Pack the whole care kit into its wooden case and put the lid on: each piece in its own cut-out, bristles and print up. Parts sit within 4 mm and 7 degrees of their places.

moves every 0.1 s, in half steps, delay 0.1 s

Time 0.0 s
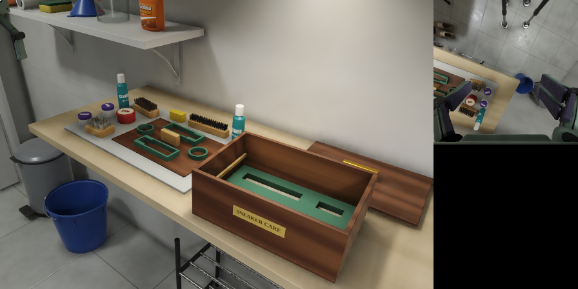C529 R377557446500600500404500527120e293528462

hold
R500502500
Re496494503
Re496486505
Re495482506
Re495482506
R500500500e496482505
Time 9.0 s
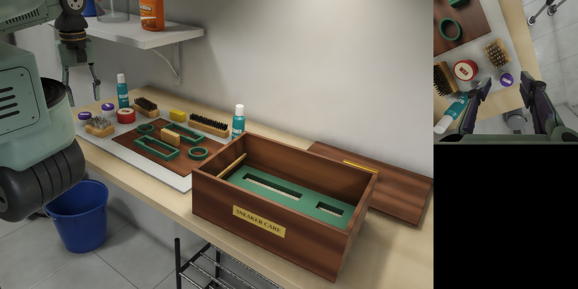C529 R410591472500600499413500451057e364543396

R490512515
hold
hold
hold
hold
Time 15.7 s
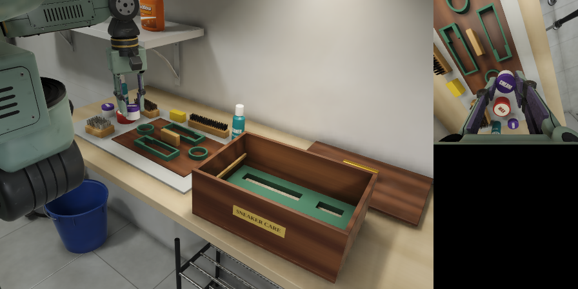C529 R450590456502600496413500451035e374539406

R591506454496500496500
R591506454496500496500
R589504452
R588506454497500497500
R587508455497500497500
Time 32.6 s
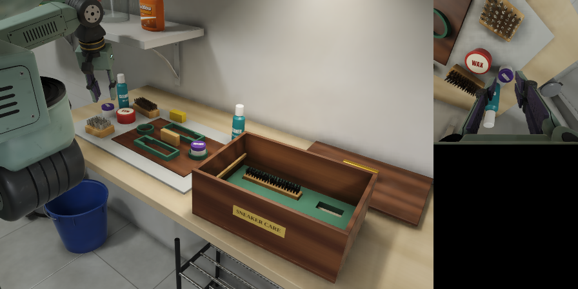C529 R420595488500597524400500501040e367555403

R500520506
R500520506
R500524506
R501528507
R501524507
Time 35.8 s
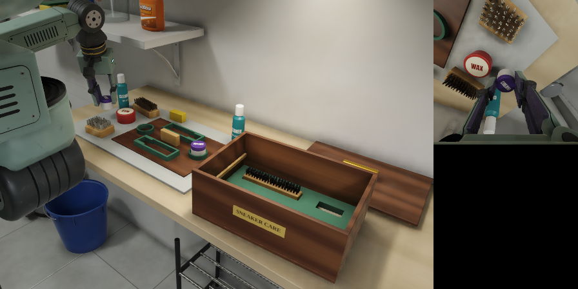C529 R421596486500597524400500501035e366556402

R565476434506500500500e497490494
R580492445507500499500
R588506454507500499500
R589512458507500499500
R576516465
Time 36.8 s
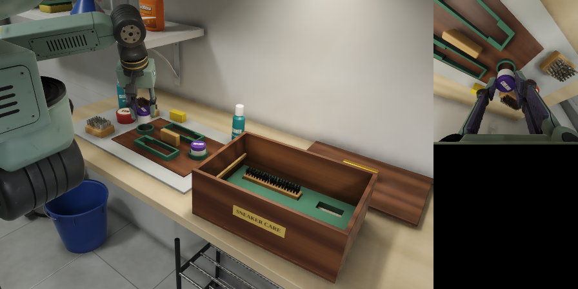C529 R453596464500594533400500500035e371552408

R500502500
hold
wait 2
R500508500
R500514500
R500516500
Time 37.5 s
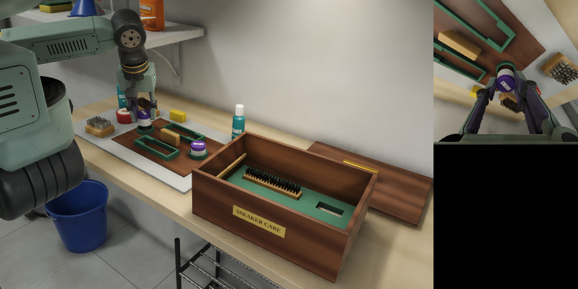C529 R453598464500594533400500500035e371553408

R499512499
R499508496
R499504496499500501500
R500504500489500500500
R501506507480500499500
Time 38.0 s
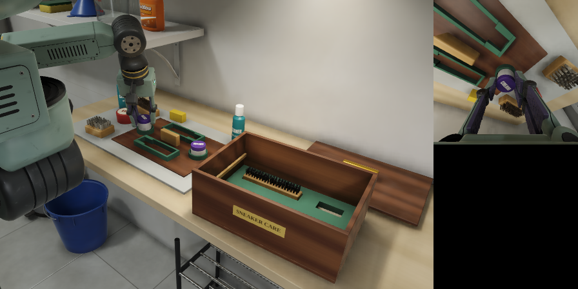C529 R453601463500595532400500500035e370554407

R501512507484500501500
R500516503
R500510500
hold
hold
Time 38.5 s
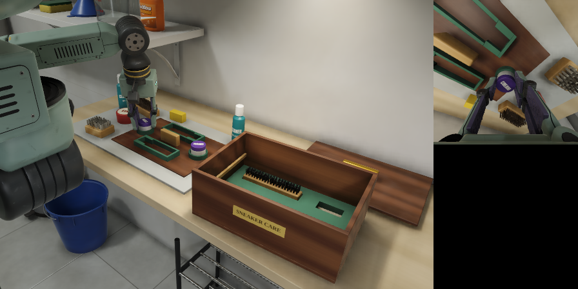C529 R453604464500597523400500500035e372555410

R500502500500500500510
hold
hold
hold
hold
hold
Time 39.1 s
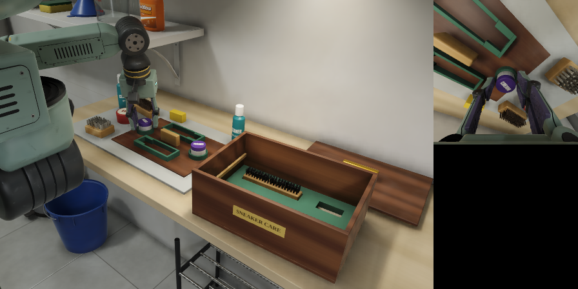C529 R453604464500597523400500500045e372555410

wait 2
R497470506500500500507
R490444515506498500500
R475444534525492501500
R460464554545486502500e471494466
R454478559558482503500
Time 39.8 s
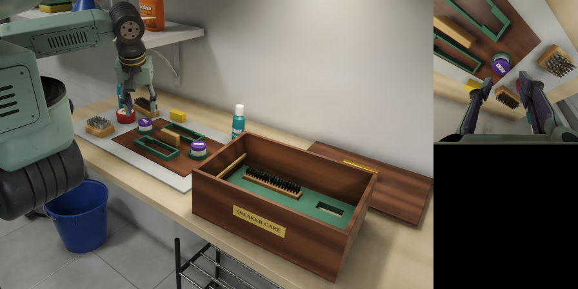C529 R449594470498593536400500496052e371551408

R457490556559482505500
R460494554559482508500
R461494552558482509500
R463494551549484509500e490520495
R466498548538488508500
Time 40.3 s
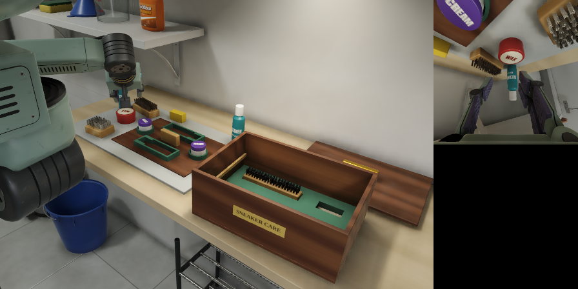C529 R437591485483562577402500479052e365552401

R472502543524492505500
R480504532
R489504518
hold
hold
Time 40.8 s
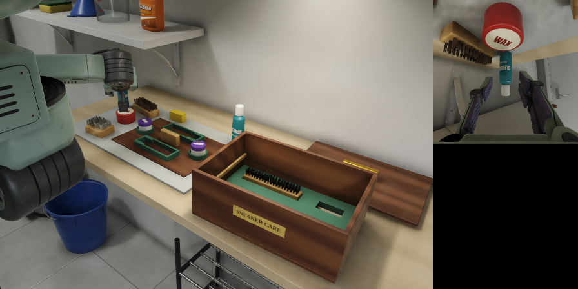C529 R431592493478550584403500474052e365556401

hold
R494512517
R490522534
R490526539
R492522535
R492516527
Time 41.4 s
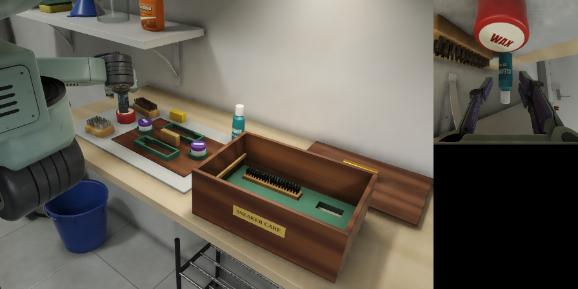C529 R430595499478550584403500474052e366558403

R495512521
hold
hold
hold
hold
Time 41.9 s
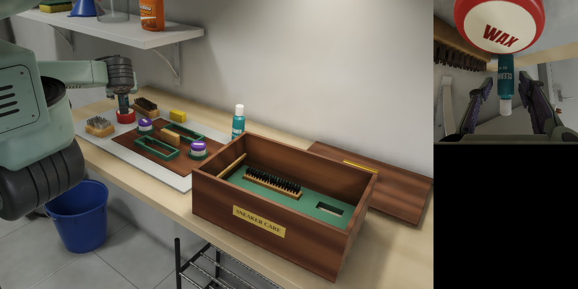C529 R429598504478550584403500474052e367559404

R500500500500500500460
R500500500500500500460
R500500500500500500460
R500500500500500500460
R500500500500500500460
hold
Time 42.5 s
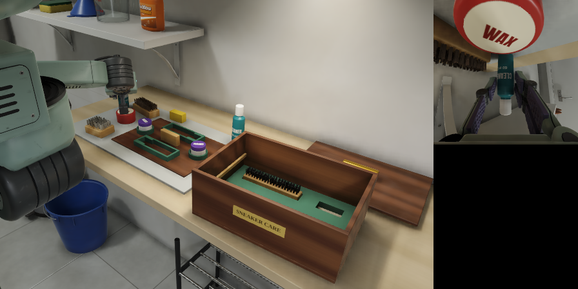C529 R429598504478550584403500474032e366559404

hold
hold
hold
hold
R500498500
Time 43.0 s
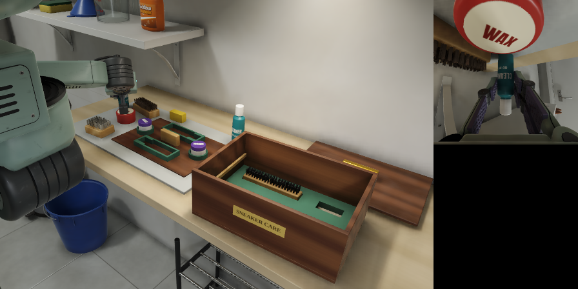C529 R429598504478550584403500474031e367559404

R500484500
R500468500
R500466500
R500474500
R500484500
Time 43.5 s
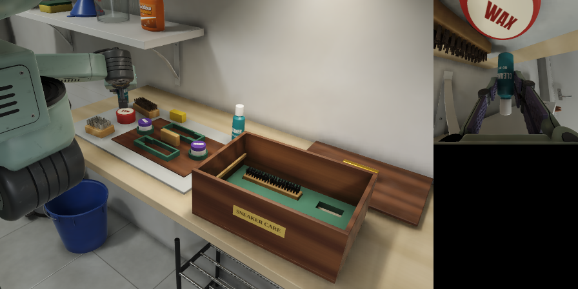C529 R429593504478550584403500474031e367556403

hold
hold
hold
R507486472e495496491
R516470441e491486484
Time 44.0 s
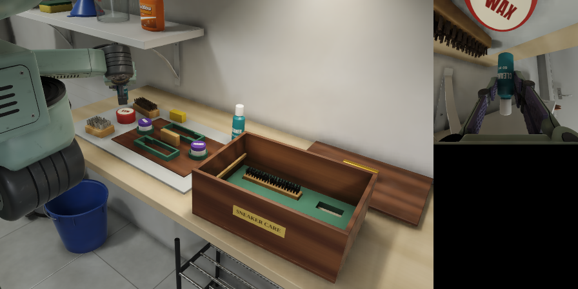C529 R429591503478550584403500474031e367555403

R524462420e487478480
R530462409496498498500e496472487
R536472406482488495500
R541484410465478489500
R545494417454470483500e555442544
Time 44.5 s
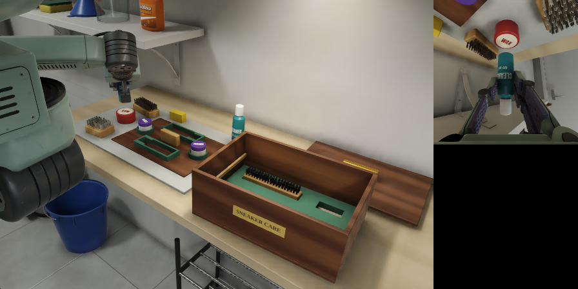C529 R437582480475558578405501469031e366549401

R542502428448466480500e555444542
R541504435448466477500e547452530
R542508436450466473500e537474525
R545508437452466469500e525486518
R548512437453466464500e514492509
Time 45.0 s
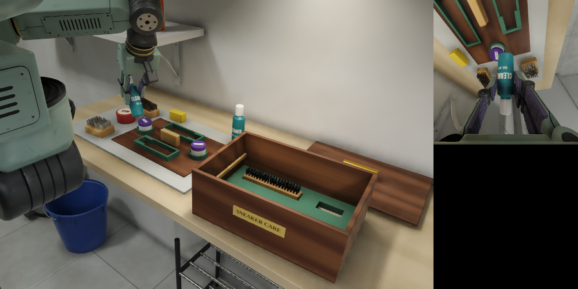C529 R449583460475590535419500442031e378537410

R553514431458466460500e501514507
R556516428463468463500e493536510
R555518430474478475500e500528511
R547520439486490485500
R528524463495496494500
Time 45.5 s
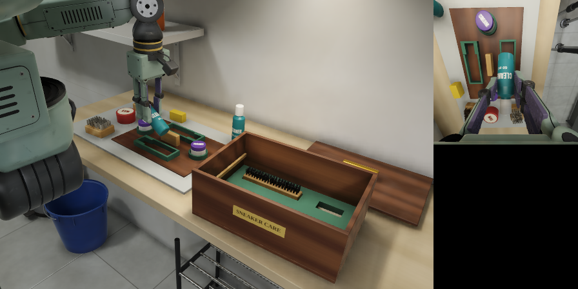C529 R463588442498600502436500423031e379541413

R512526483
R504518496
R501508499
R500502500
hold
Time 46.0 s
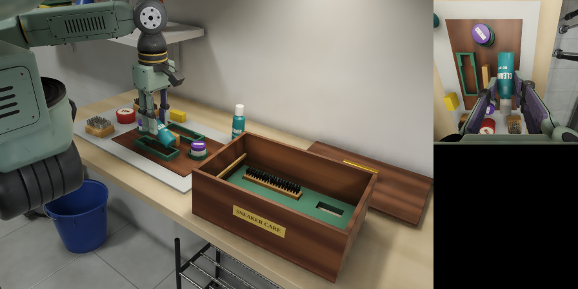C529 R466592438499600500437500422031e380543414

hold
hold
R500510500
R500520500
R501524499
R501524499
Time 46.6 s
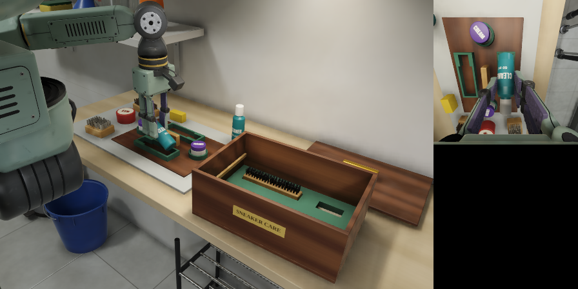C529 R466595439499600500437500422031e380544414

R499522501
R496520504
R496516504
R497516503
R497520503
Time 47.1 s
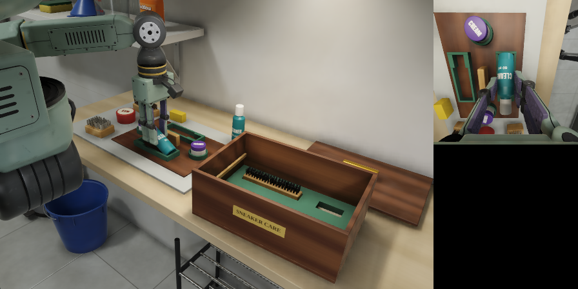C529 R465600439501600499437500422031e379547414

R499522501
R499522501
R500522500
R501518499
R501514499
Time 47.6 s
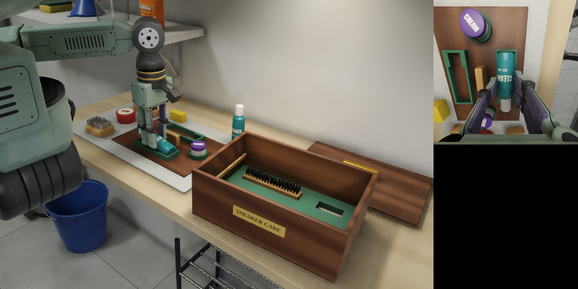C529 R464603440501600499437500422031e378549414

hold
hold
R501510499501500501510
R501510499501500501509
hold
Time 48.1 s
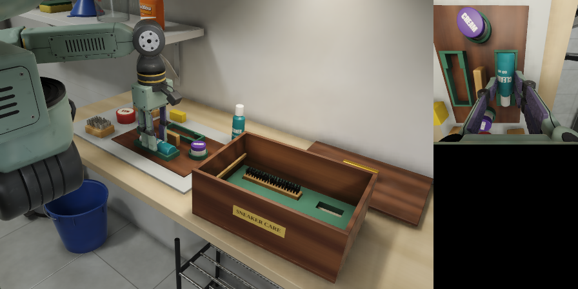C529 R465604439501600499437500422036e378550414

hold
hold
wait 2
R486480508500500500516
R467462520
R441462533500498500500
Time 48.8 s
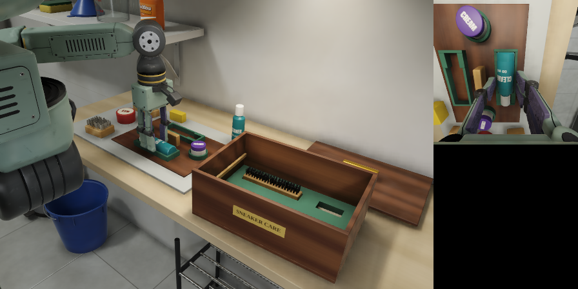C529 R464603440500600500437500422041e377549414

R422474542500494500500
R410478551500490500500
R412482552500488500500
R413484551501488501500
R416486548501490501500
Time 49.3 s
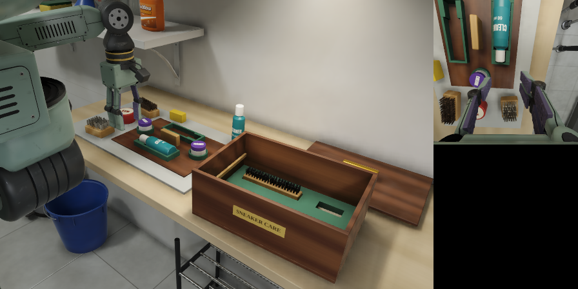C529 R443595452501600500443500418056e368549403

R425488543e486472470
R436492535499496501500e492462474
R452498525
R470504517501500501500
R484504509
